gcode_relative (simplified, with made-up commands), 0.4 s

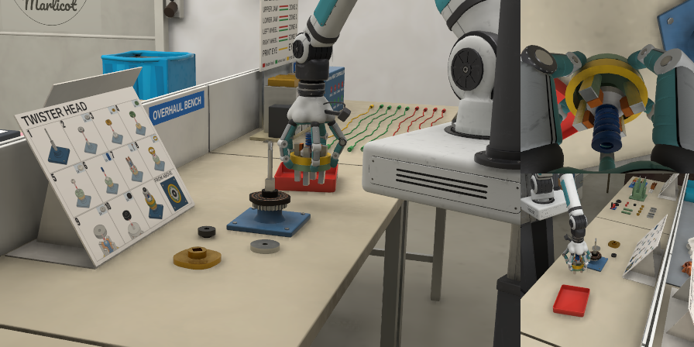R 564 -156 102, 0 0 -100, 85 53 0, 86, tips 0 -51 146, 48 -15 146, 29 41 146, -30 41 146, -49 -15 146. Camera -504 1169 490, 66 -71 -24, -73 -68 1

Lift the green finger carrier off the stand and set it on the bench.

G91 G1 X0.7 Y-1.2 Z-47.3 A0.0 B0.0 C0.0 S70.7
